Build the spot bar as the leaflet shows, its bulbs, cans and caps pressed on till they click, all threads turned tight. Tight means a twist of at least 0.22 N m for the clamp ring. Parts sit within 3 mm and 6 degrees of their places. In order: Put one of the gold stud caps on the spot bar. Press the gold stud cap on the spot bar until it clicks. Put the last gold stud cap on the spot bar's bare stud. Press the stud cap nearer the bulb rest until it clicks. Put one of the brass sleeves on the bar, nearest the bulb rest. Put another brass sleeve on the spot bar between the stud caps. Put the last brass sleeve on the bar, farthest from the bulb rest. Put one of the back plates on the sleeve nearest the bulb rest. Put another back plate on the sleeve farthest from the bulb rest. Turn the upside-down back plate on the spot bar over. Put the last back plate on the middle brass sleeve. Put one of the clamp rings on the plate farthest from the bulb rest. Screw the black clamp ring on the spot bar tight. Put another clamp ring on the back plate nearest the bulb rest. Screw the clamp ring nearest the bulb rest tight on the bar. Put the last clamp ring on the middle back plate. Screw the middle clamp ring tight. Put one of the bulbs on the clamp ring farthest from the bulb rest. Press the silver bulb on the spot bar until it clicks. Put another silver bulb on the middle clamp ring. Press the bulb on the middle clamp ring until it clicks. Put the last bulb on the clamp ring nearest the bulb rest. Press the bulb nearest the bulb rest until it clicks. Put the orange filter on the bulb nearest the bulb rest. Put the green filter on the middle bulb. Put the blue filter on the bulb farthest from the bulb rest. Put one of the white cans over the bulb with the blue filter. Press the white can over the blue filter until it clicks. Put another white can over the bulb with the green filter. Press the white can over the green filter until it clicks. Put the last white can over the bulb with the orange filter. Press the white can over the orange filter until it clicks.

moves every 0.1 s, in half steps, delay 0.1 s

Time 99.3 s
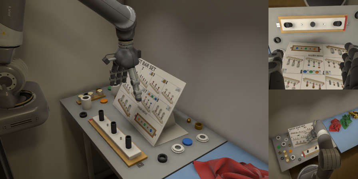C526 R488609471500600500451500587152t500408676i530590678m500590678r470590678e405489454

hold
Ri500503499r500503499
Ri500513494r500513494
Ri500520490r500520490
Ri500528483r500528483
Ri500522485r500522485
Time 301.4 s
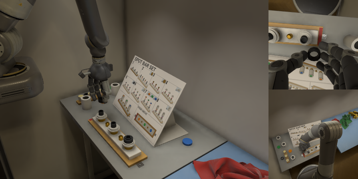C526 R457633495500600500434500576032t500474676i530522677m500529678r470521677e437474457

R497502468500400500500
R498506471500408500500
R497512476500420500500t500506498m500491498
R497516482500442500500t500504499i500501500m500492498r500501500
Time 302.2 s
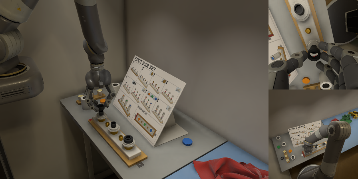C526 R456636485500600500402500478032t500474676i530522677m500529679r470520677e442478445

Rt500506498i500499500m500491498r500499500
Rt500508498
R500504500
R502508499t500507498m500492498
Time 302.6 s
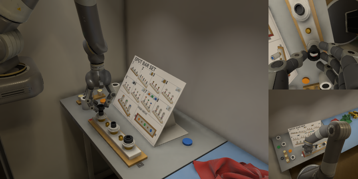C526 R456636485500600500402500478031t500473676i530522678m500528679r470520677e442478445

R502510499t500505499m500492498
R500510500t500503499i500501500m500493498r500501500
R498510501t500502499m500494498
R500508500i500502500r500502500
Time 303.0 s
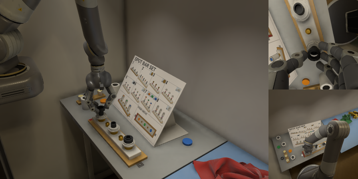C526 R456639485500600500402500479032t500474676i530522677m500528679r470520677e444479446

R500504500
R500504500t500506498i500499500m500493498r500499500
R500504500t500509497i500497499m500492498r500497499
R500504500t500510497m500491498
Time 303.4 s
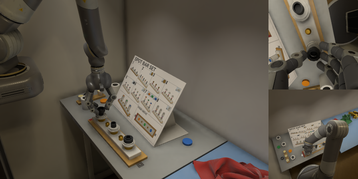C526 R456640485500600500402500479032t500473676i530523677m500528678r470521677e445480447

R500508500
R500510500r500499500
R500510500t500508498
hold
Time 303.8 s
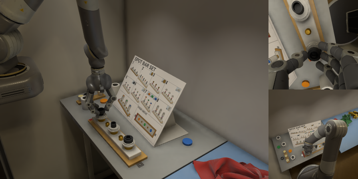C526 R456641485500600500402500479031t500474676i530520677m500529679r470519676e446481448

R500502500t500506498m500491497
Rt500505499i500501501m500491498r500501501
hold
Rt500504499m500492498
R500500500500522500500r500501500
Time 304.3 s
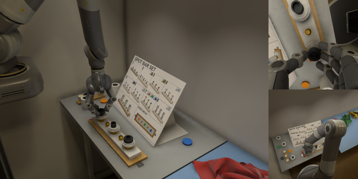C526 R456642485500600500402500479031t500475676i530521677m500529679r470519677e446481449

R499500498500552500500t500503499i500501500
R499502498500578500500t500502500m500493499r500501500e493494519
R499502498500596500500r500501500
R499500498500606500500t500503499m500492498
